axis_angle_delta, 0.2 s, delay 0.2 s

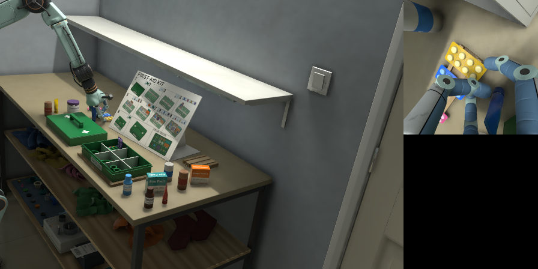R 533 -265 25, 46 -1 -89, -89 1 -46, 38, tips 0 21 119, 26 15 147, -26 15 147. Base. Camera -393 -2008 779, 62 69 -38, 77 -62 14

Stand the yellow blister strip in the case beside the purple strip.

position: 0.0 0.0 0.0; gripper: 3.1; thumb: 0.0 0.0 -0.1; index: -0.5 -0.3 0.0; middle: 0.5 -0.3 0.0
